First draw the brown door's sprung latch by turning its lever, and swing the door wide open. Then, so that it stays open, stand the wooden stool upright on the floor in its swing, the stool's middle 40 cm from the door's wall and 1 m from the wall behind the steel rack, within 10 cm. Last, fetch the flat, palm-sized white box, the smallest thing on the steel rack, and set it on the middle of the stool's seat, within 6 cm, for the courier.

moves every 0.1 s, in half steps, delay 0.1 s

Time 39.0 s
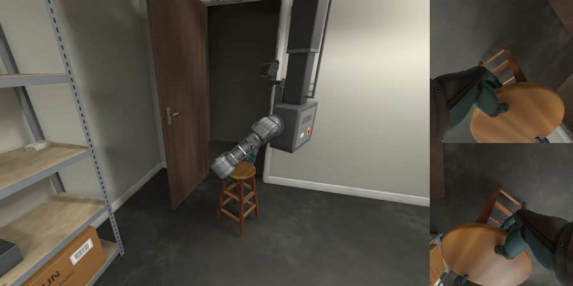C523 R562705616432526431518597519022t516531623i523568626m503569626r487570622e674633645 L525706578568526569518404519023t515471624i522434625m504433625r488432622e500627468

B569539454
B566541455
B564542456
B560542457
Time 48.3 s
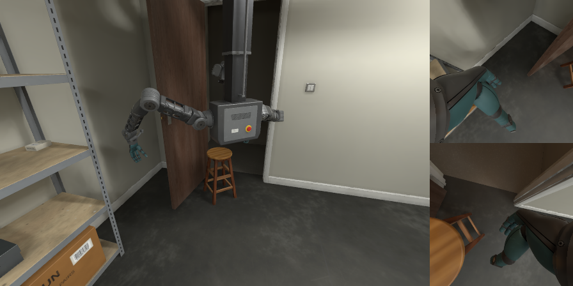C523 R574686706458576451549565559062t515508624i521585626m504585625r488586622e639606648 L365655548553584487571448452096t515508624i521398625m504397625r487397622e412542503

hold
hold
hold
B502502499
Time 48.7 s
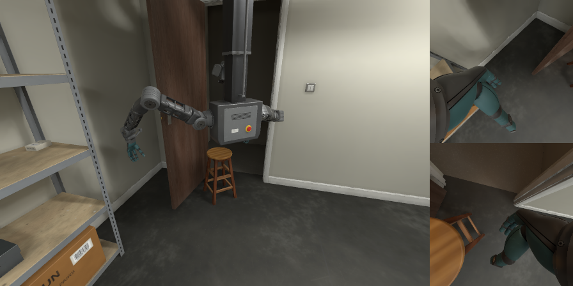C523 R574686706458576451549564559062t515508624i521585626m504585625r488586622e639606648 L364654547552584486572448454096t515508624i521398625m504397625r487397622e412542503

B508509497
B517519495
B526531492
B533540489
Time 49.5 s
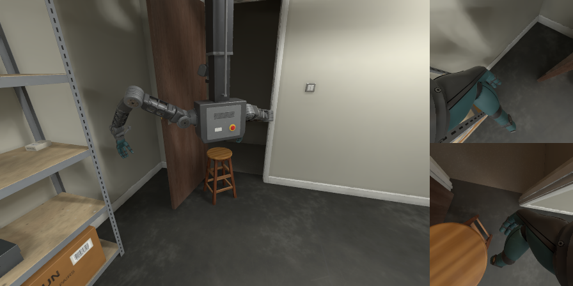C523 R549686713455576453552564556062t515508624i521585626m504585625r488586622e611606652 L331654565551584483569448450096t515508624i521398625m504397625r487397622e377542519

B538550487
B533544488
B527536490
B519526493
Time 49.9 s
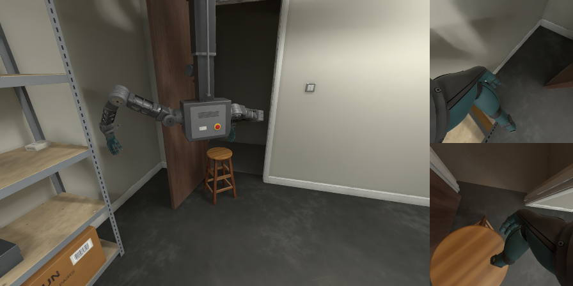C523 R531686718454576455554565554062t515508624i521585626m504585625r488586622e592606654 L308654577551584481567448448096t515508624i521398625m504397625r487397622e353542530

B510514496
hold
hold
hold
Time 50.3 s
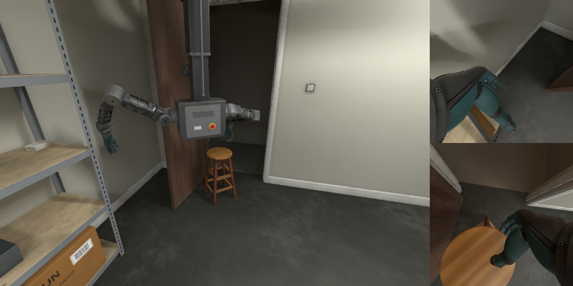C523 R529686718454576455554564554062t515508624i521585626m504585625r488586622e588606655 L305654579551584481567448447096t515508624i521398625m504397625r487397622e349542532

hold
hold
hold
hold
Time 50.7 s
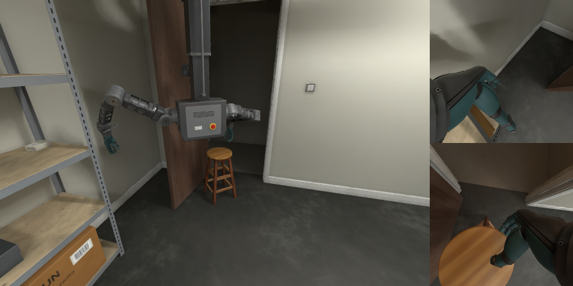C523 R529686718453576455554565554062t515508624i521585626m504585625r488586622e588606655 L305654579551584481567448447096t515508624i521398625m504397625r487397622e349542532

hold
hold
hold
L479482480499496506500
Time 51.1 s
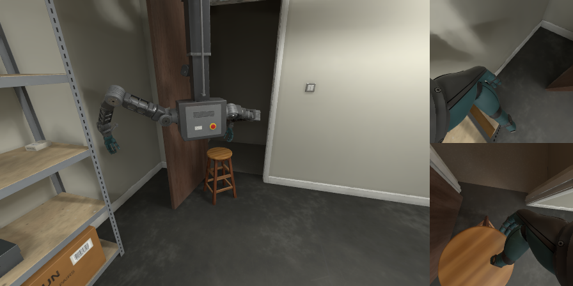C523 R529686718454576455554565554062t515508624i521585626m504585625r488586622e588606655 L305654579551584481567448447096t515508624i521398625m504397625r487397622e349542532

L458464461496490513500
L437444443495486519500
L431438438493486519500
L429430438492486521500
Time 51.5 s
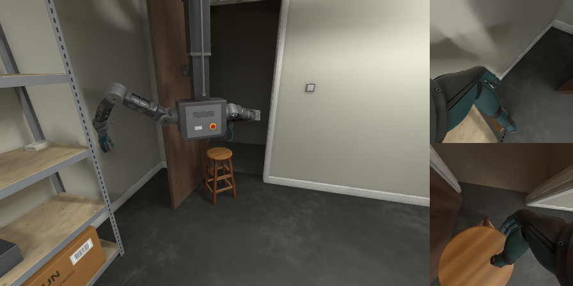C523 R529686718454576455554565554062t515508624i521585626m504585625r488586622e588606655 L293645570543589482576454454096t515508624i521398625m504397625r487397622e353537529

L431428438492486521500e525480486
L433426440492486521500e524482488
L433424440490486521500
L435422442490486521500
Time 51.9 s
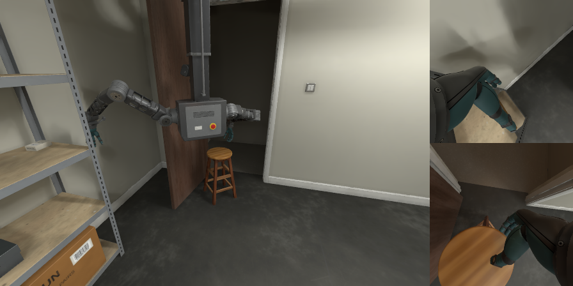C523 R529686718454576455554565554062t515508624i521585626m504585625r488586622e588606655 L279631558531593481586464465096t515508624i521398625m504397625r487397622e358533528

L436418445490488521500
L438418445488488520500
L438418445488488520500
L438422445486490522500e503484521
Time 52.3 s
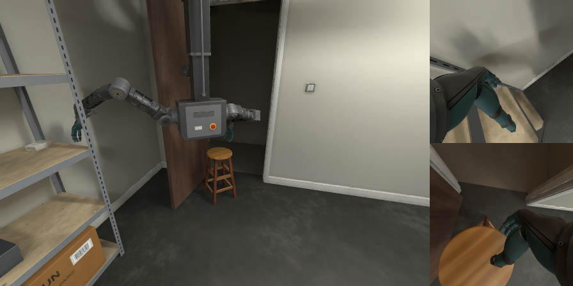C523 R529686718454576455554565554062t515508624i521585626m504585625r488586622e588606655 L266615547520595476593474475096t515508624i521398625m504397625r487397622e360531528

L439426443484492522500
L441438441480492521500
L443454440480492521500
L445470440478494521500
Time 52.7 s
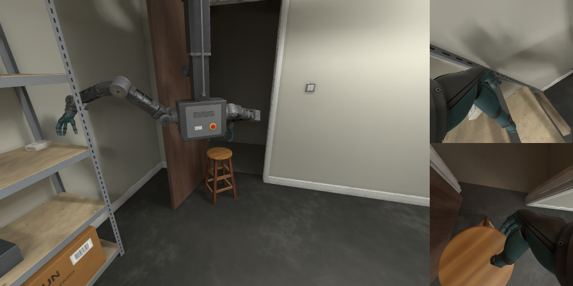C523 R529686718454576455554565554062t515508624i521585626m504585625r488586622e588606655 L253603535507594466597486482096t515508624i521398625m504397625r487397622e359529533

L445478440478496523500e482504525
L443484440478496523500e477508529
L443486440478496523500e475512528
L446486444480496521500e474518524
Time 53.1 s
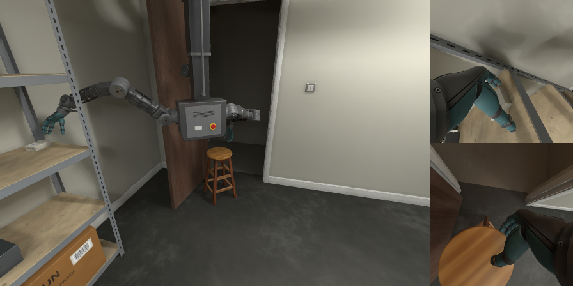C523 R529686718454576455554564554062t515508624i521585626m504585625r488586622e588606655 L241599522495588453599498486096t515508624i521398625m504397625r487397622e354531537

L452486449483496519500e474518522
L459488457483498515500
L467492464486498514500
L481496481
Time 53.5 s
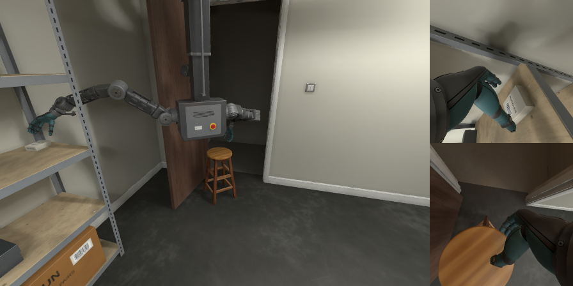C523 R529686718454576455554564554062t515508624i521585626m504585625r488586622e588606655 L232596513486581443599508488096t515508624i521398625m504397625r487397622e350535541

hold
hold
hold
L499518492
L496538485
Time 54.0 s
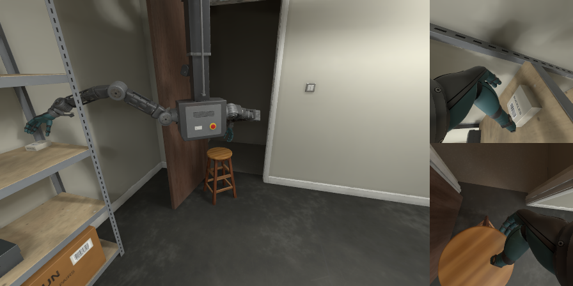C523 R529686718454576455554564554062t515508624i521585626m504585625r488586622e588606655 L231596512485580443599510488096t515508624i521398625m504397625r487397622e349535541

L497552481
L497548483
L499548484
L499546484
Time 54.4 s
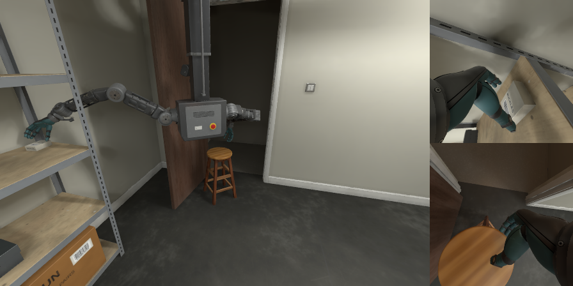C523 R529686718454576455554565554062t515508624i521585626m504585625r488586622e588606655 L230605508485581443599510488096t515508624i521398625m504397625r487397622e347540541

L498540488500498502500
L498532489
L499518494
hold
